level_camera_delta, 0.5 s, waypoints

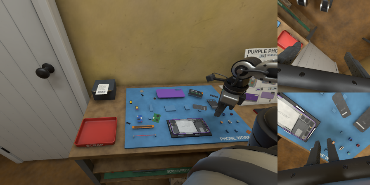R 341 387 339, 0 100 0, 59 0 81, 17. L -272 171 42, 0 100 0, -82 0 -57, 110. Base. Head -35 40. Camera 476, 0 64 77, 100 0 0

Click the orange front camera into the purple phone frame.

R545538493500590500500 L500500500 E501500
